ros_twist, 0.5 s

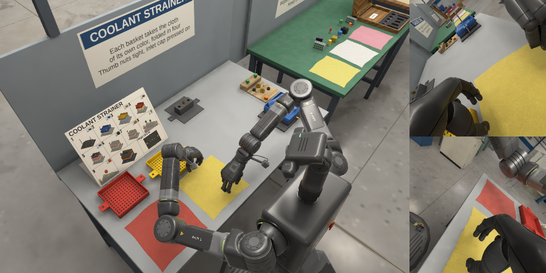R 314 -23 59, 0 -1 -100, 3 100 -1, 42, tips 15 18 124, 24 75 125, 6 75 125, -10 40 66, -21 39 60. L 515 18 59, 0 0 -100, -4 100 0, 41, tips 15 -19 125, 24 -75 125, 6 -75 125, -10 -40 67, -22 -39 60. Base. Camera -79 569 1188, 46 -48 -75, -72 -69 0

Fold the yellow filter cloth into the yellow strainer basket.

right_twist: {linear: {x: -0.010, y: 0.052, z: -0.019}, angular: {x: 0.01, y: -0.01, z: 0.07}}
right_gripper: {position: 0.043}
right_thumb: {thumb_x: 0.000, thumb_y: 0.000, thumb_z: 0.000}
right_index: {index_x: 0.000, index_y: 0.000, index_z: 0.000}
right_middle: {middle_x: 0.000, middle_y: 0.000, middle_z: 0.000}
right_ring: {ring_x: 0.000, ring_y: 0.000, ring_z: 0.000}
right_little: {little_x: 0.000, little_y: 0.000, little_z: 0.000}
left_twist: {linear: {x: -0.001, y: -0.018, z: -0.018}, angular: {x: 0.00, y: 0.00, z: -0.04}}
left_gripper: {position: 0.042}
left_thumb: {thumb_x: 0.000, thumb_y: 0.000, thumb_z: 0.000}
left_index: {index_x: 0.000, index_y: 0.000, index_z: 0.000}
left_middle: {middle_x: 0.000, middle_y: 0.000, middle_z: 0.000}
left_ring: {ring_x: 0.000, ring_y: 0.000, ring_z: 0.000}
left_little: {little_x: 0.000, little_y: 0.000, little_z: 0.000}
cmd_vel: {linear: {x: 0.000, y: 0.000}, angular: {z: 0.000}}
